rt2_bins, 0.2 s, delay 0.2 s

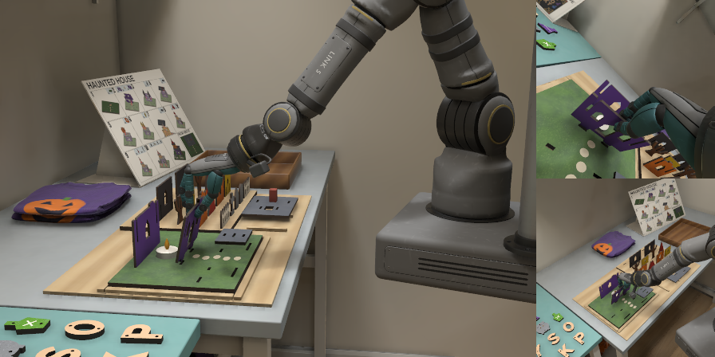R 471 249 102, 29 7 -95, 93 22 30, 0, tips 13 32 105, 18 43 106, 3 45 106. Base. Camera -111 1166 415, 42 -88 -23, -90 -43 -1

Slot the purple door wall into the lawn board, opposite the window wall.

0 128 128 127 129 127 127 255 128 128 128 128 128 128 128 128 128 128 128 128
